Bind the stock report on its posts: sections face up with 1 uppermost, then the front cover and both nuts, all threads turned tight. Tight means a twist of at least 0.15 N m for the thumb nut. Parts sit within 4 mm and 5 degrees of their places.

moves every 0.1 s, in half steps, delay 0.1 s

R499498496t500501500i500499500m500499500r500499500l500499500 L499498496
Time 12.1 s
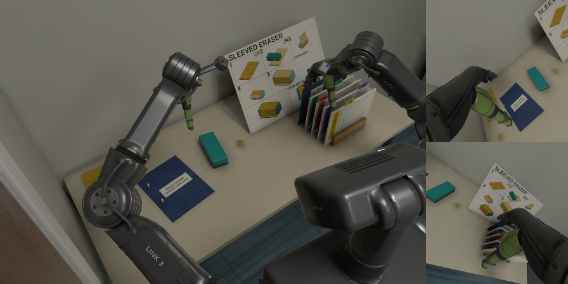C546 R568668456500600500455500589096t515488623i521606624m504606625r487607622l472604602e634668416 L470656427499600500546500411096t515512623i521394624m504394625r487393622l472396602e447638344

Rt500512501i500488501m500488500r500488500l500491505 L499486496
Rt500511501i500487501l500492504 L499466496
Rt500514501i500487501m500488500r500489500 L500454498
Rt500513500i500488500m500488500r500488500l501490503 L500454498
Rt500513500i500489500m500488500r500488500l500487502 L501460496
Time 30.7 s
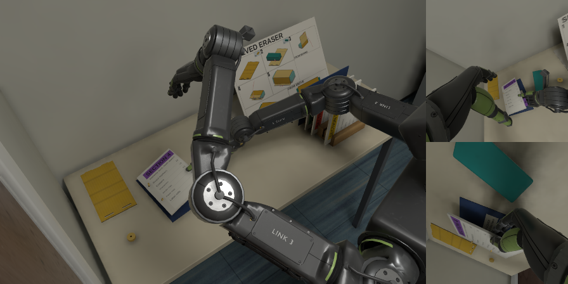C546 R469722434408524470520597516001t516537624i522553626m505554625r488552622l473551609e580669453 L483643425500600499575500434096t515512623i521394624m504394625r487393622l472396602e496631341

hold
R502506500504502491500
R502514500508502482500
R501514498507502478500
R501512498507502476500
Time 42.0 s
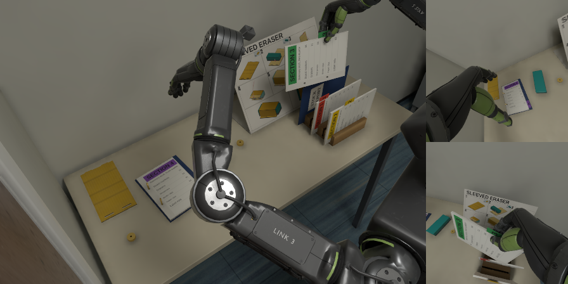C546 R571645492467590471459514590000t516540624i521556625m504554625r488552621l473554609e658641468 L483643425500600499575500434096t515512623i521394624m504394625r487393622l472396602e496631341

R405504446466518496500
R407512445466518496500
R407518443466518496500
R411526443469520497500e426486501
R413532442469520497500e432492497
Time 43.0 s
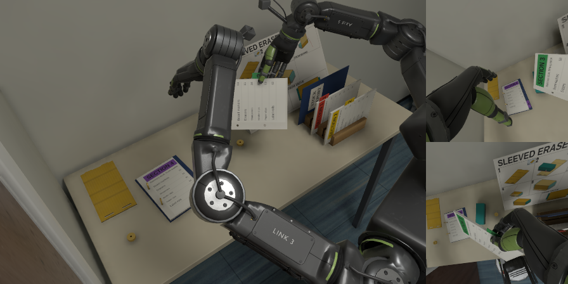C546 R521661461452563438494568573001t516539624i520556625m504554625r488551621l473554609e619637468 L483643425500600499575500434096t515512623i521394624m504394625r487393622l472396602e496631341

R424556446474524504500
R427556449474526504500
R427558449474528504500t499522490
R427562449477528505500e448528487
R427564451479530507500e449528485
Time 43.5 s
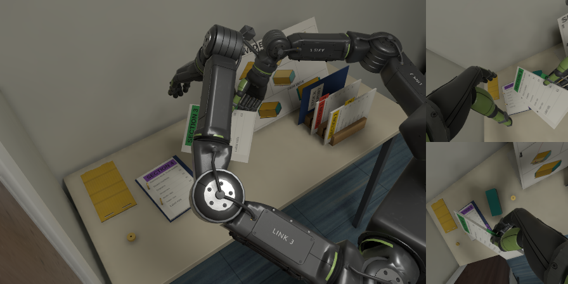C546 R499678448435546439507583555001t515539624i520556625m504554625r488551621l473554609e604645466 L483643425500600499575500434096t515512623i521394624m504394625r487393622l472396602e496631341

R428564453479530509500e445532482
R428564455480532511500
R431560458482532510500
R436556463486530509500
R441550468490528510500
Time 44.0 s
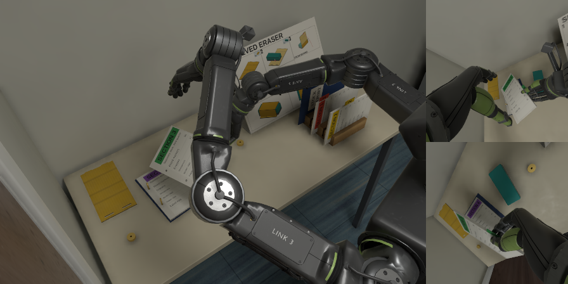C546 R478695436417530454513592536001t515539624i520556625m504554625r488551621l473554609e590653460 L483643425500600499575500434096t515512623i521394624m504394625r487393622l472396602e496631341

R449544475492526510500
R456536479492524510500
R463532484494520510500
R477528489497514507500
R490524494
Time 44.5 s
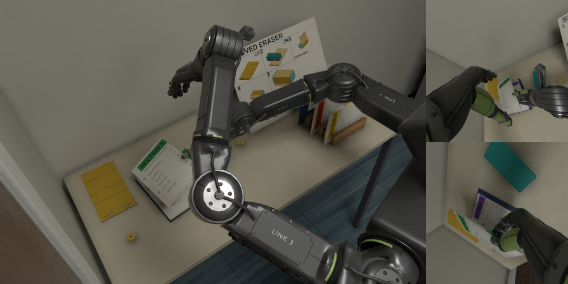C546 R466706432407521470512595528001t515539624i520556625m504554625r488551621l473554609e580659453 L483643425500600499575500434096t515512623i521394624m504394625r487393622l472396602e496631341

R498512499500504502500
hold
hold
hold
hold
hold
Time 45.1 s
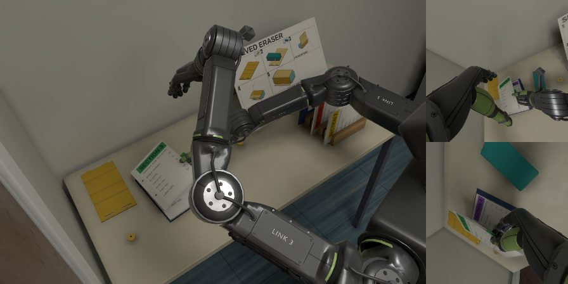C546 R465707432406521471512595528001t515539624i520556625m504554625r488551621l473554609e579659452 L483643425500600499575500434096t515512623i521394624m504394625r487393622l472396602e496631341

R504498501
R506498501
hold
hold
R502496501
hold
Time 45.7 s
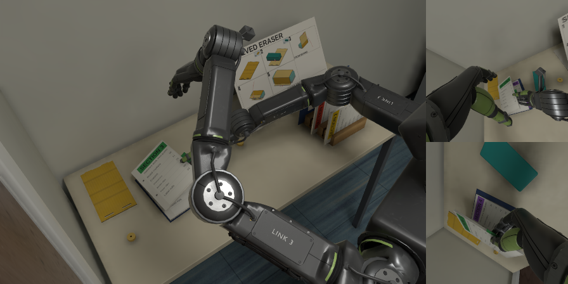C546 R466708432407521471512595528001t515539624i520556625m504554625r488551621l473554609e580659452 L483643425500600499575500434096t515512623i521394624m504394625r487393622l472396602e496631341

R504498501502500501500
R505502503510500500500
R505506503515502501500
R504510501511502502500
R504510499
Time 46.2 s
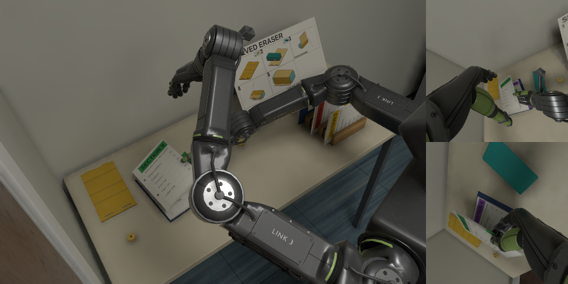C546 R466709433406523473513593534001t515539624i520556625m504554625r488551621l473554609e579658452 L483643425500600499575500434096t515512623i521394624m504394625r487393622l472396602e496631341

hold
R504498499500500500500
hold
hold
R503500497
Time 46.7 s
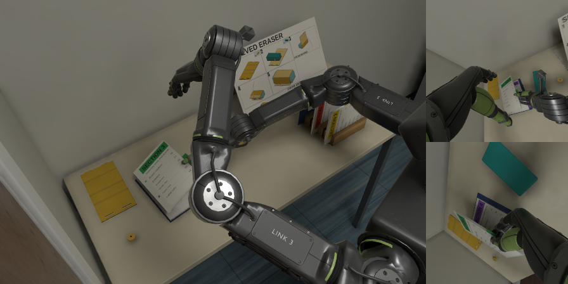C546 R467710433406523474513592536001t515539624i520556625m504554625r488551621l473554609e579658451 L483643425500600499575500434096t515512623i521394624m504394625r487393622l472396602e496631341

R503504497
R503508497
R504510499500502500500
R505512503498504500500
R507516504496504499500
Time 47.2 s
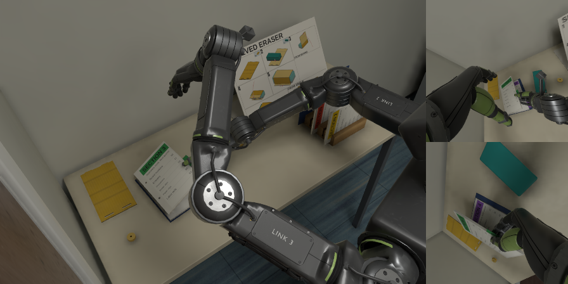C546 R467713432406524475514592536001t515539624i520556625m504554625r488551621l473554609e579660451 L483643425500600499575500434096t515512623i521394624m504394625r487393622l472396602e496631341

R509518504494504499500
R509518504493506497500
R509516504493506497500
R507514503495506495500
R506514501497504495500t498521491m501497499r500499499
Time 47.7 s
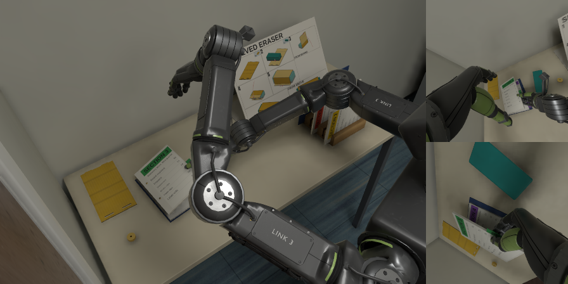C546 R468718434406524478517594529000t515539624i520556625m504554625r488552621l473554609e579663452 L483643425500600499575500434096t515512623i521394624m504394625r487393622l472396602e496631341

R504512499499502494500
R504506501501502496500
hold
hold
hold
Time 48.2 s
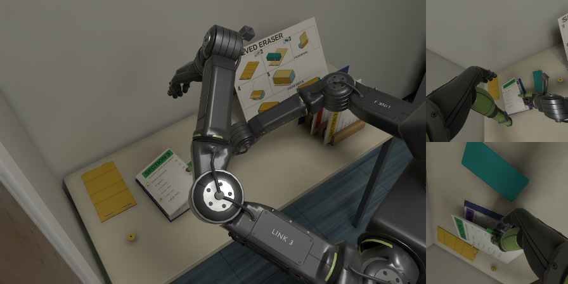C546 R469721434406528479522593529001t514540624i520556626m504555626r487553621l473554609e578663451 L483643425500600499575500434096t515512623i521394624m504394625r487393622l472396602e496631341

R502506500504502489500
R501516498505506478500
R500516498508508473500
R500512498508506473500
R499508496506506474500e468514458 Le500502500
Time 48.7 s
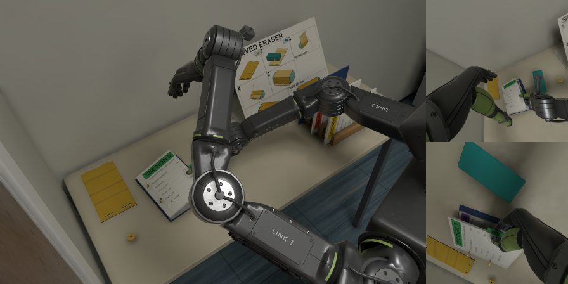C546 R468725434412546485539586532001t514540624i520556626m504555626r487554621l473555609e572663444 L483643425500600499575500434096t515512623i521394624m504394625r487393622l472396602e496631341

R501508498503506477500t500515494i500489496r500498499e473522461
R501504498501504487500t500505498i500496498m500499499r500499500l500499500e482518475
R502500500501502496500t500499500i500501500m500501500r500501500l500500499
Rt499497500i500502500m500503500r500503500l500502500
Rt500496500i500503500m500503500r500503499l500503500
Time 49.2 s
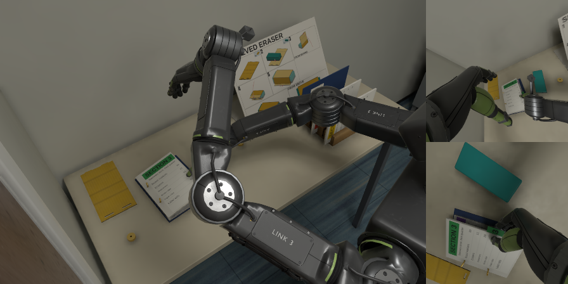C546 R468727434417555489549581532005t514538624i520559626m504557626r487556622l472558609e569666439 L483643425500600499575500434096t515512623i521394624m504394625r487393622l472396602e496631341

Rl500501500
Rr500501500l501500499
hold
Ri500499500
R509496504
R516496509e514506517
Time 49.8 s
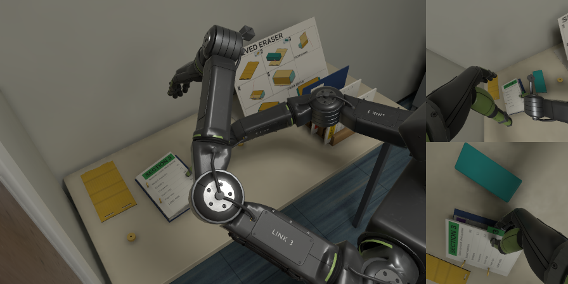C546 R469727434417555489549581532009t515535624i520560626m504559626r487558621l473560609e569666439 L483643425500600500575500434096t515512623i521394624m504394625r487393622l472396602e496631341

R527498508e523508528
R535498502e524504531
R537492502
R539488501
R535476502
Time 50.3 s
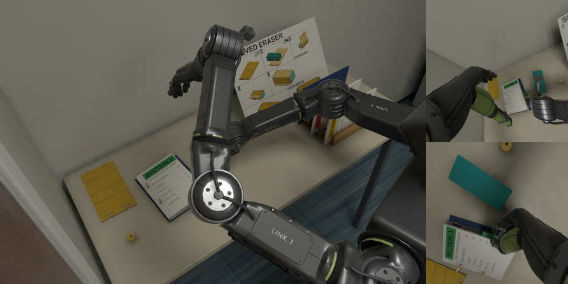C546 R477726435417555489549581532009t515535624i520560626m504560626r487558621l473559609e576665448 L483643425500600499575500434096t515512623i521394624m504394625r487393622l472396602e496631341

R529466501m500500499r500501500l500502500
R520462499
R512464499i500499499l499502501
R506478501
Ri501499500
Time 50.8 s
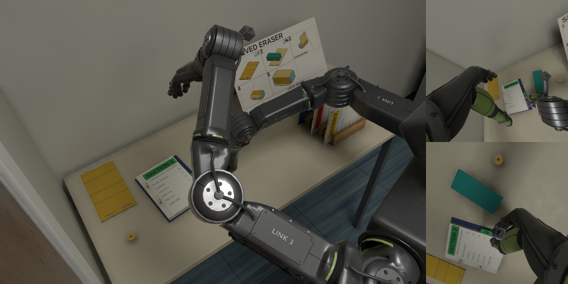C546 R482718436417555489549581532009t515535624i520559625m504560625r487559621l472561609e579660452 L483643425500600499575500434096t515512623i521394624m504394625r487393622l472396602e496631341

R502496500t500499501m500499500
hold
R506494501502498500500t500498501i500502500m500501500r501502500l500502500
R522484507508492498500t501498500
R543468519514484497500
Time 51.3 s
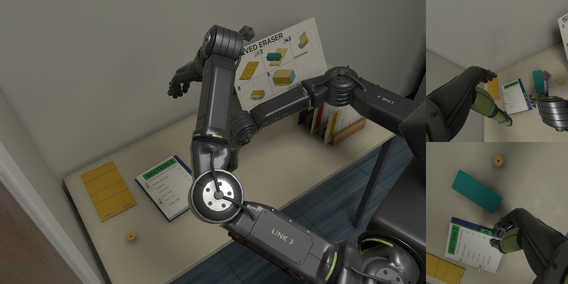C546 R483717436418556488549580535011t515534625i521560626m504560625r488560621l472563610e581659453 L483643425500600499575500434096t515512623i521394624m504394625r487393622l472396602e496631341

R562454529521476495500r500501500
R574446534528468496500
R583440538530464495500
R590434543533462492500
R593432546535460492500
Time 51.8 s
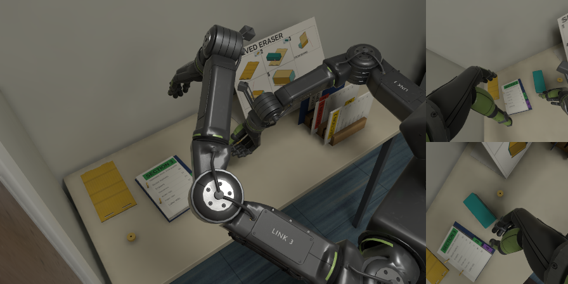C546 R501704445425563481539567563013t515533625i521561626m504560625r488561621l472563610e594649462 L483643425500600499575500434096t515512623i521394624m504394625r487393622l472396602e496631341

R593434548535460492500
R594438550535458492500e603462521
R594438550535458492500
R596440550535460492500
R596444550535460492500
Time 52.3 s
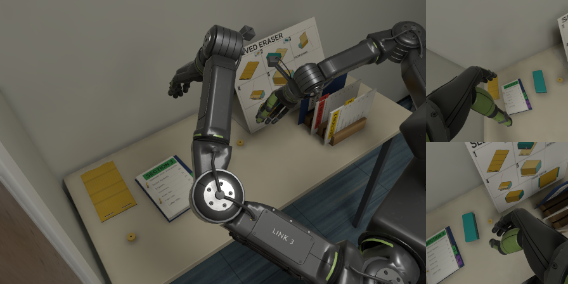C546 R530686460439576478509535593013t515533625i521561626m504560625r488561621l472563610e629638470 L483643425500600499575500434096t515512623i521394624m504394625r487393622l472396602e496631341

R596450552535458492500
R598454551535458492500
R600460551535460492500
R603468548533462492500
R607476545531464493500
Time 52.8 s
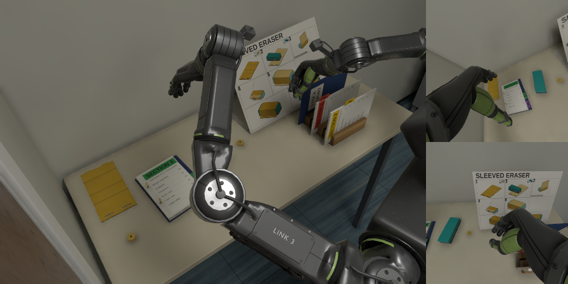C546 R559675474453587484474504597013t515533625i521561626m504560625r488561621l472563610e663646468 L484643425500600499575500434096t515512623i521394624m504394625r487393622l472396602e496631341

R610486540529464493500
R612496534525468494500
R613506527523472493500
R607514520519478494500e574580438
R599520512514482497500e561578437
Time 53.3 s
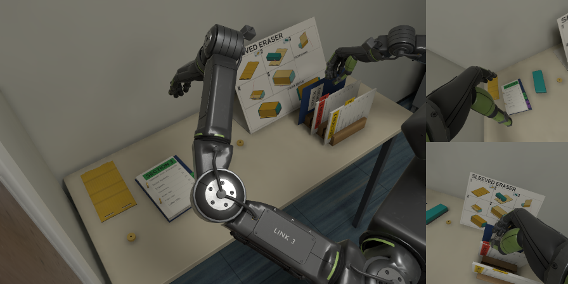C546 R587675484461592492450487586013t515533625i521561626m504560625r488561621l472563610e685663457 L484643425500600499575500434096t515512623i521394624m504394625r487393622l472396602e496631341

R588522506510486498500e548572440
R579524502507490496500e536562444
R564526500506492499500
R551526498506494499500
R532530497
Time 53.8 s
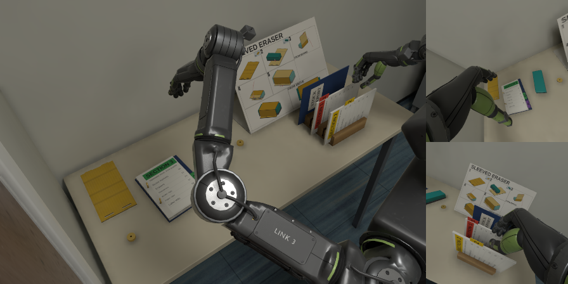C546 R609683485463593495441480578013t515533625i521561626m504560625r488561621l472563610e699683438 L484643425500600499575500434096t515512623i521394624m504394625r487393622l472396602e496631341

R516530496
R504518499
R500504498
hold
hold
hold
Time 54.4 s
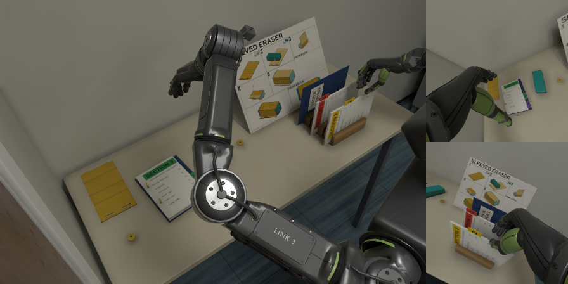C546 R611688485463593495441481578013t515533625i521561626m504560625r488561621l472563610e701685435 L484643425500600499575500434096t515512623i521394624m504394625r487393622l472396602e496631341

hold
R499498496
R497498497
R497498497
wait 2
R501510498
R501522498
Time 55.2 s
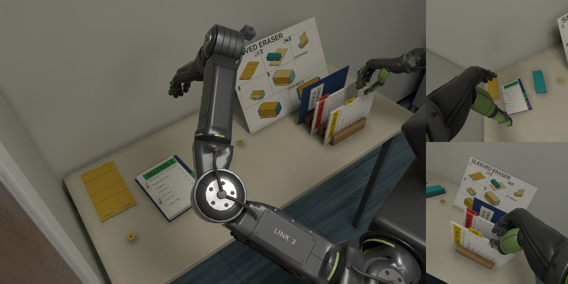C546 R611688485463593495441480578013t515533625i521561626m504560625r488561621l472563610e701685435 L484643425500600499575500434096t515512623i521394624m504394625r487393622l472396602e496631341

R500526498e503514487
R500526498500502500500e503516487
R500526498
R500526498
R500522498
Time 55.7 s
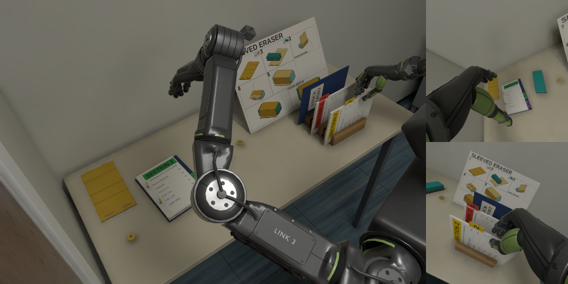C546 R611696485463593495441481579013t515533625i521561626m504560625r488561621l472563610e702688431 L484643425500600499575500434096t515512623i521394624m504394625r487393622l472396602e496631341

R501516498
R501508498
hold
hold
Rt500506500i500494500m500495500r500495500l500494500
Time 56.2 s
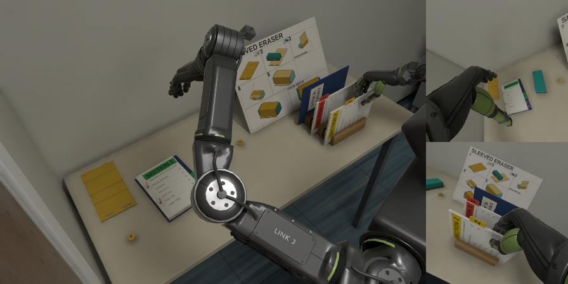C546 R611700485463593495441481579013t515533625i521561626m504560625r488561621l472563610e702688430 L484643425500600499575500434096t515512623i521394624m504394625r487393622l472396602e496631341

hold
Ri500493500m500495500r500495500l500494500
Rt500505500i500493500m500494500r500495500l500494499
Rt500501500i500497499m500497500r500494500l500494500
Rt500510496i499494497m500498498r500494500
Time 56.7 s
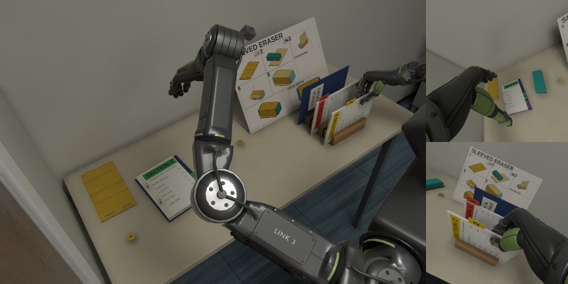C546 R611699485463593496441481579003t515537625i522555627m504554626r488553622l472554609e702688430 L484643425500600499575500434096t515512623i521394624m504394625r487393622l472396602e496631341

Rt501519492i499490495m500497497
R500498498t502525489i499487494m500496496r500497498
Rt502523490m500496498r501495498l501498499
Rm500495498
Rr501496498
Rr501496498
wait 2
R500488498
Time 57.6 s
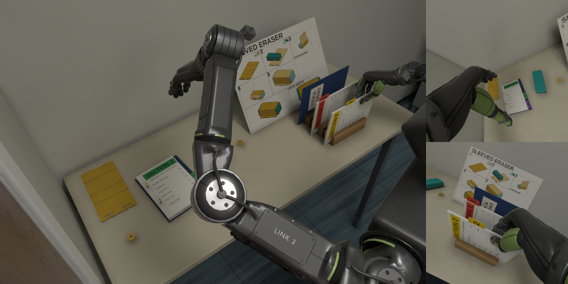C546 R611700485463593495441481579001t516539624i522555625m504554625r488552622l472552609e702688430 L484643425500600499575500434096t515512623i521394624m504394625r487393622l472396602e496631341

R500480498
R500470498
R501462498e493498514
R501454496
R499450496
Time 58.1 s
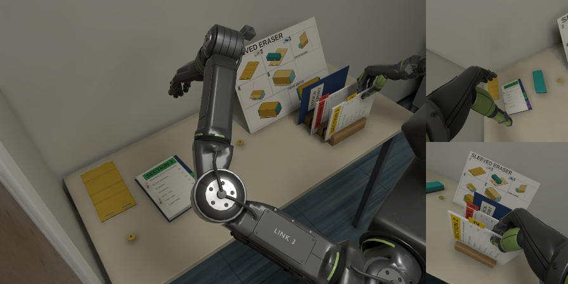C546 R611692485463593495441481579001t516539624i522555626m504554625r488552622l472551609e701687433 L484643425500600499575500434096t515512623i521394624m504394625r487393622l472396602e496631341

R500442498
R500432498
R499414496e481474541
R499400496
R499390496
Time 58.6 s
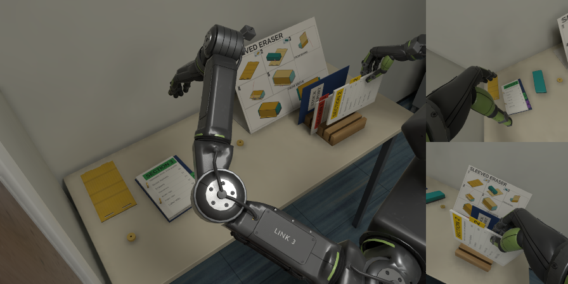C546 R611671485463593496442481579000t516539624i522555626m504553625r488551622l473550609e697679443 L484643425500600499575500434096t515512623i521394624m504394625r487393622l472396602e496631341

R490392494498502500500
R457424481493510496500
R421464469486518491500
R401494461479524490500
R394512459477526491500
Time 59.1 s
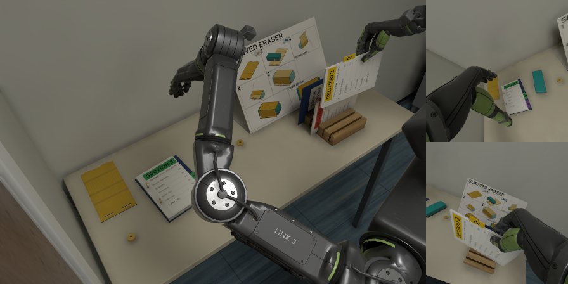C546 R599655481467594491449489585000t516539624i522555626m504553625r488551622l473550609e688664455 L484643425499600499575500434096t515512623i521394624m504394625r487393622l472396602e496631341

R394520461475526491500e424426542
R396520460474526494500e418426535
R398518460474528496500e411436531
R396524460473528498500e403444524
R397526462473528500500t501522491i498486495m501497499r500497498e402454519
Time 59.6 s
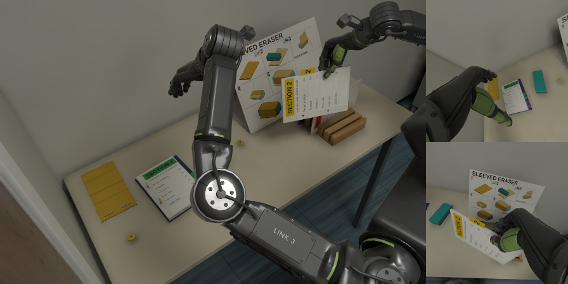C546 R568662469469592475474517595000t516539624i522555626m504553625r488551621l473550609e660641467 L484643425500600499575500434096t515512623i521394624m504394625r487393622l472396602e496631341

R399524462473528500500e402460512
R401526461472528502500
R401526461470528505500
R401530461471528507500
R401532461471528509500i499485494r500499500
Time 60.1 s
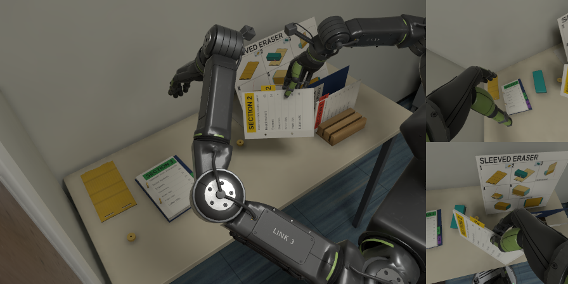C546 R539670459459582461498542591001t516539624i521555626m505553625r488550620l473550609e633634469 L484643425500600499575500434096t515512623i521394624m504394625r487393622l472396602e496631341

R403534461472528511500
R403534463472530511500e418510490
R405536462472530513500e424516489
R407538462473528515500e425524488
R407542462473528516500e431530487
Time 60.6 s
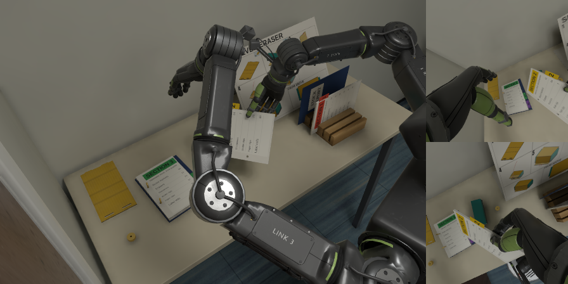C546 R511681448440566455515565574001t516539624i520555626m505553625r487550621l473550609e611638467 L483643425500600499575500434096t515512623i521394624m504394625r487393622l472396602e496631341

R408544464473530518500
R408546464474530520500
R409546463474530522500
R416546464476528522500
R422544467480526521500
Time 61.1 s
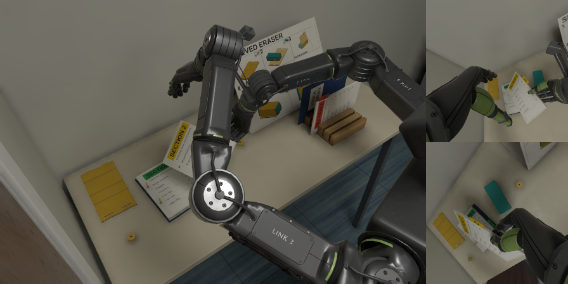C546 R485693439418543461519584551001t515539624i520555626m505553625r487550621l473550609e592649461 L483643425500600499575500434096t515512623i521394624m504394625r487393622l472396602e496631341

R432540471484524518500
R441536475486520518500
R452530478488518517500
R461528482491516514500
R473526490494510510500t500522491
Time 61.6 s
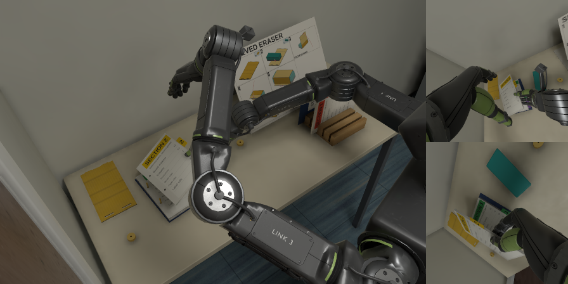C546 R468703432407525473514592536001t515538624i520555626m505553625r487550621l473550609e581659453 L483643425500600499575500434096t515512623i521394624m504394625r487393622l472396602e496631341

R487522495495506505500
R496512499
R502502500500500502500
hold
hold
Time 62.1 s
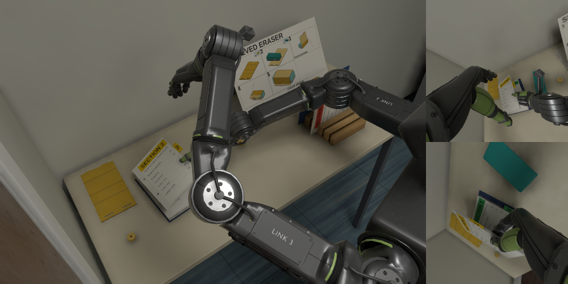C546 R466707431406523474513593534001t515538624i520555626m505553625r487550621l473550609e579662452 L483643425500600499575500434096t515512623i521394624m504394625r487393622l472396602e496631341

hold
hold
R504496501
hold
R504496501
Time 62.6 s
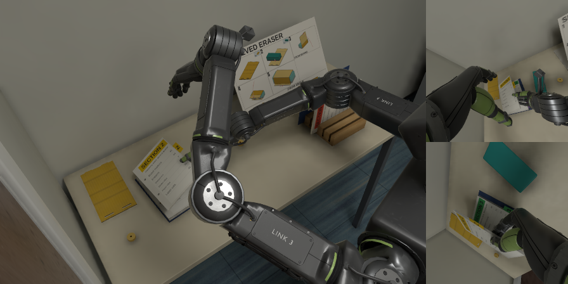C546 R466707432406523474513593534001t515538624i520555626m505553625r487550621l473550609e579661452 L483643425500600499575500434096t515512623i521394624m504394625r487393622l472396602e496631341

hold
hold
hold
R500508500503504503500
R500516498505506505500
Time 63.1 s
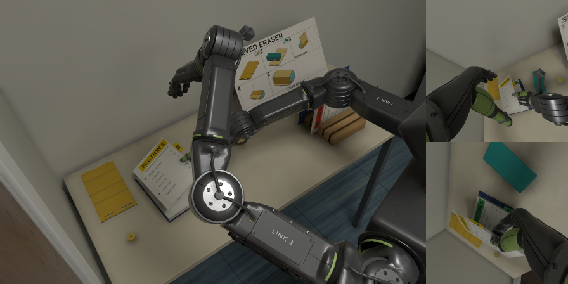C546 R466708432406522476513593535001t515538624i520555626m505553625r487550621l473550609e579662452 L483643425500600499575500434096t515512623i521394624m504394625r487393622l472396602e496631341

R501518496e492506494
R501512498e495502495
R502506500500502502500t501523490m500498499
hold
hold
